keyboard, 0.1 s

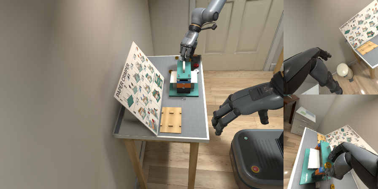R 170 656 936, -9 99 -10, -64 -14 -76, 30, tips 17 23 123, 26 70 124, 6 69 124, -13 40 66. L 198 450 332, 0 100 0, 100 0 -9, 96, tips 17 13 122, 29 -106 123, 6 -107 125, -18 -107 121. Base. Camera 1609, -9 69 72, 99 14 0

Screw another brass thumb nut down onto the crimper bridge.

R> q2 x1
